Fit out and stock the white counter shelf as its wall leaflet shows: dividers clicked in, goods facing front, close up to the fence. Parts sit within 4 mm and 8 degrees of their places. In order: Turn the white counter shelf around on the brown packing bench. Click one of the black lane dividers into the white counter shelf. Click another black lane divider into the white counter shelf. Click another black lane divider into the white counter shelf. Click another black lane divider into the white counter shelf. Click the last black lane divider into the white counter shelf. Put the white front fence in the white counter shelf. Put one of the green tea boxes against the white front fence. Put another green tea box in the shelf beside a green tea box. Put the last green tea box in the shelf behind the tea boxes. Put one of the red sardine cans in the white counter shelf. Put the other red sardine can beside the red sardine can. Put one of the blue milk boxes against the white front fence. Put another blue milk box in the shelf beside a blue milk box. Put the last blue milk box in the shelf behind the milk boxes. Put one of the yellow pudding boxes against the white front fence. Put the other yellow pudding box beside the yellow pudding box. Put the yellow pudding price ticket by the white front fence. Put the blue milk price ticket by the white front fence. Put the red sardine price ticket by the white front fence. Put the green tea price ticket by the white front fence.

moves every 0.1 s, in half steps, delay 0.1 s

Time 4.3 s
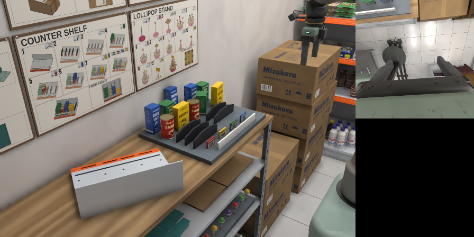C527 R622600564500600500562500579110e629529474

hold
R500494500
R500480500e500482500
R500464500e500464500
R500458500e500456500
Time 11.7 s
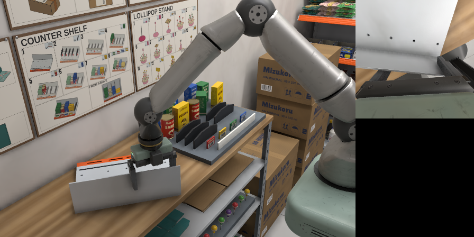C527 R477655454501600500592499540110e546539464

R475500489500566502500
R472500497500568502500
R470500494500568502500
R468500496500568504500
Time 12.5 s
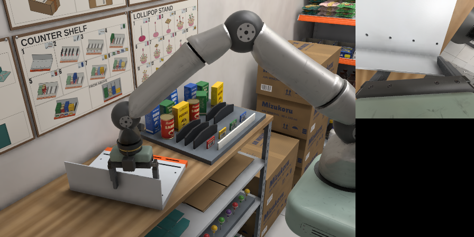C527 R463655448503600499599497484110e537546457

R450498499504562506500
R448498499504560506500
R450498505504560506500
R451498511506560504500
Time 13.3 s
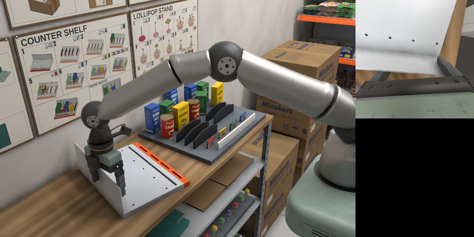C527 R443655450502600497574496433110e526563451

R463498522508556504500
R465498520508550504500
R477498513506538502500
R492498506506528502500
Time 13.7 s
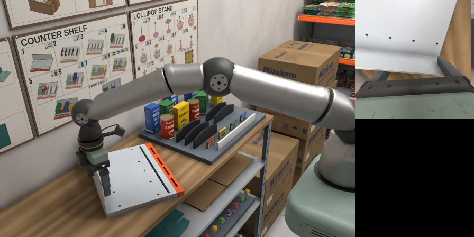C527 R435655453501600497556497417110e522573451

hold
hold
hold
R500500500508506502500
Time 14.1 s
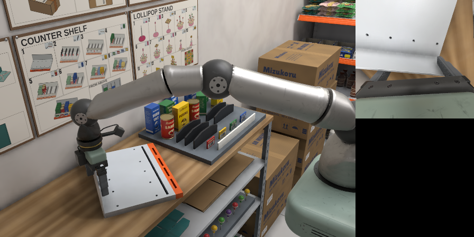C527 R435655454501600498554498416110e522574451

R502496500510496505500
R502476498508496502500
R500456500
R500444500
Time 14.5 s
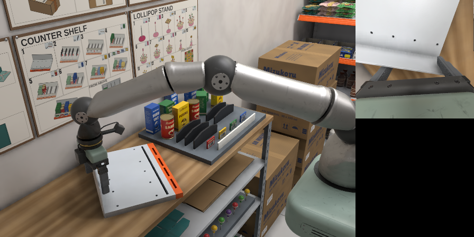C527 R435652454499600502557502418110e523571449

R504436502500500500500
R513432513502496498500
R526438529504494496500e521456515
R545456550504492494500e533442528
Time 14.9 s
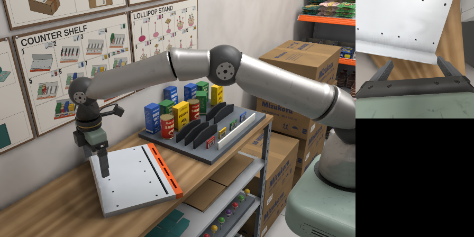C527 R437638456500600503558503419110e525565449

R564474569504492494460
R574490578504494494460
R574500578504494496460
R574506578502496496460
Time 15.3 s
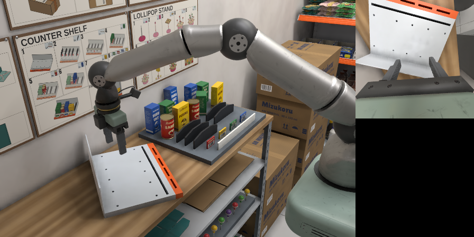C527 R451633471503600507563503422056e534550455

R574510578502496496476
R572514578502496496500
R572516578502496496500
R572516580502496496500
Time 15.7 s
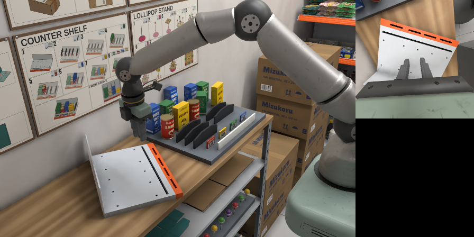C527 R465635486505600508565503424026e543541462

R572516578502496496500
R572516578504496498500e534480534
R572516578504496498500
R574518578502496498500
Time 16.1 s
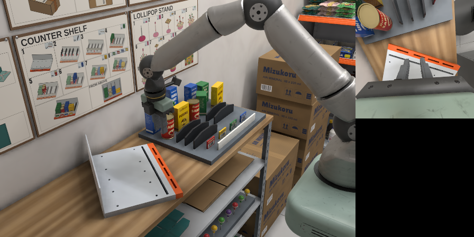C527 R481639504506599511568504426026e551536469

R572518578502496498500
R572518578502496496500
R572520578502496496500
R572522576504496496500
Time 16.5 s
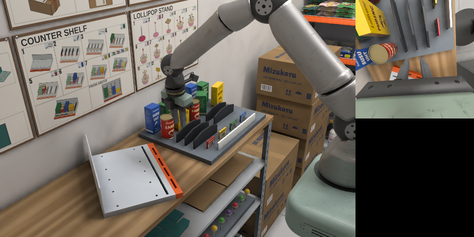C527 R499643523508599513570503429026e557533476

R568522574504494496500
R555522559504492496500
R538522542504494496500
R519514521504496498500
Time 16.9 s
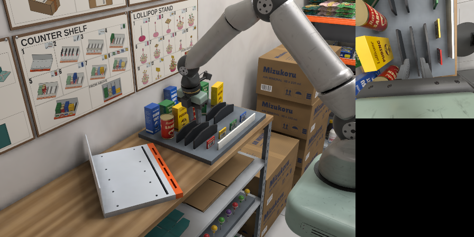C527 R513648538510598516574504433026e560534482

hold
hold
hold
R500500500498492496500
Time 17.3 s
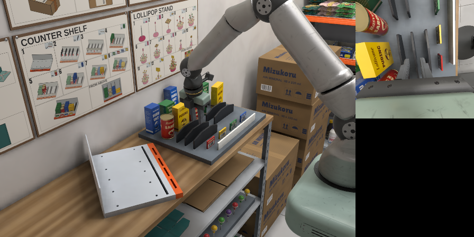C527 R514649540510598518575504434026e560534483

R500504500496486492500
R500518498e495512516
R500534498498498498500e493516518
R500540500e487520513
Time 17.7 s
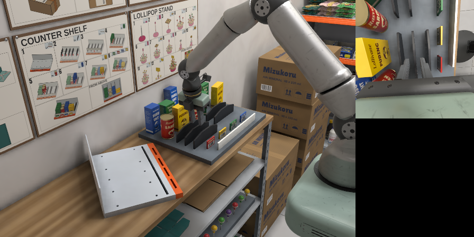C527 R514652539513598517579500438026e560536485

R498538500e485518509
R500526500e490512505
R500514500
hold
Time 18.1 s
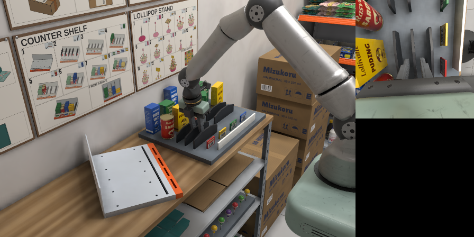C527 R514659539513598516579500438026e557539487

R500502500
R502500500500500500474
hold
R500500500
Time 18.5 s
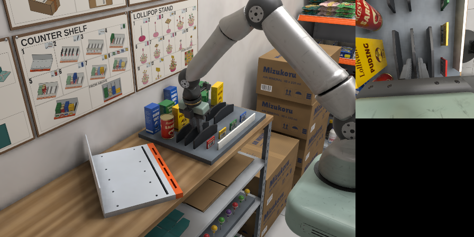C527 R514659539513598516579500438005e557540487

hold
R500496500
R500476500500498500500
R500454500500494500500
R498438498500480500500
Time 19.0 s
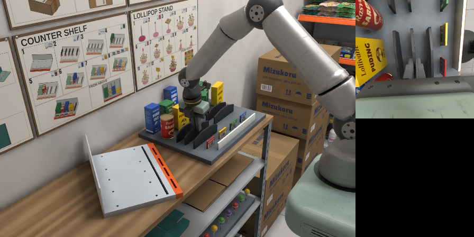C527 R514657539513598516579500439005e557539487

R494430494500468500500
R493430490500464500500
R491434485500462500500
R485440479498462500500
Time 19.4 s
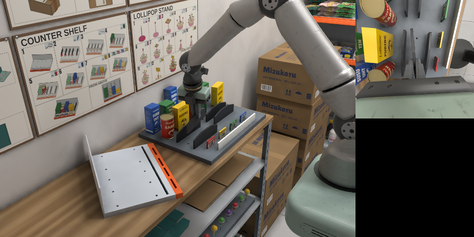C527 R513643538509598519590500457005e565531483

R481444473498462500500
R480450469500464500500
R480452463500464500500
R474456457500462500500
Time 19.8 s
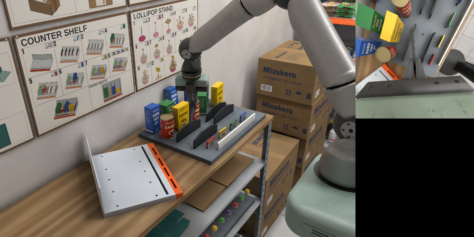C527 R509630532503598520599500484005e572525478

R472462452500462500500
R469468446500462500500
R465470440500462500500
R463474434500464500500
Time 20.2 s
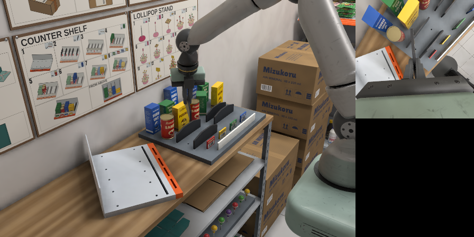C527 R503621522497598521599500514005e576521473

R460478428498464500500
R456484424498462500500
R454488419500462500500
R452492415500462500500e490502491
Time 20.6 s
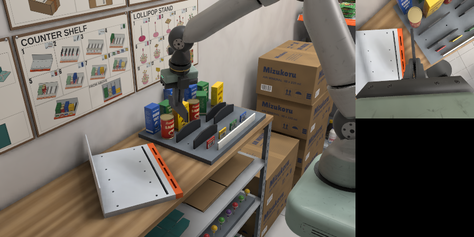C527 R496617508492598519592500538005e576519468

R452496415500464500500
R454500417500464500500
R454504415500462500500
R458508422500462500500
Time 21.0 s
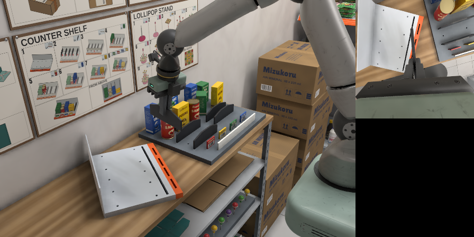C527 R484616487487598516575500566005e573520466

R460514428498462500500
R464520432498462500500
R465522438500462500500
R469528442500464502500
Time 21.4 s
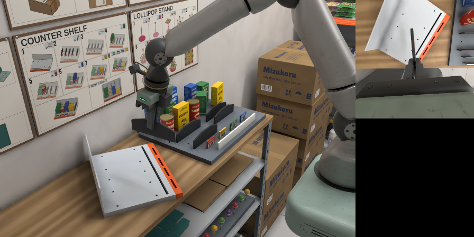C527 R475619471483598511553500585005e567523465

R473532448500464502500
R474538453500462500500
R476542457500462500500
R480546461500462500500
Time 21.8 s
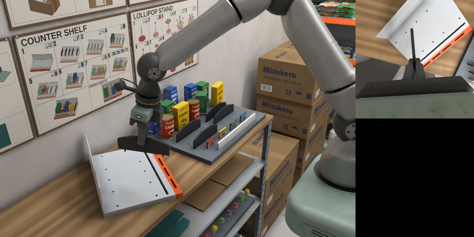C527 R469626459481598506527499596005e560527466

R484550465500462500500e467530520
R485556471498464500500
R489562477498464500500
R491566481500462502500
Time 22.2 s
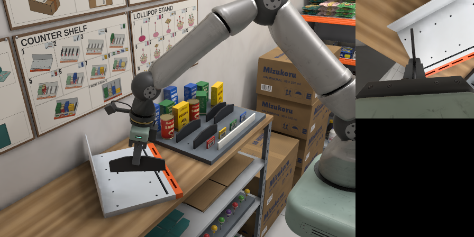C527 R465635452480598501501500600005e553534470

R495568488500464502500
R498562492500470500500
R498550496500476500500
R498528498500486500500
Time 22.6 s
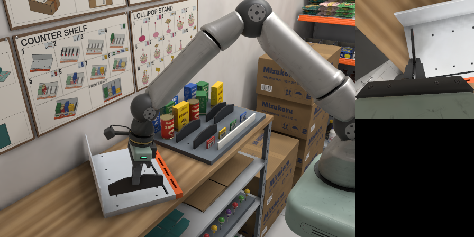C527 R464652448481598494471500596005e546542474

hold
hold
hold
hold
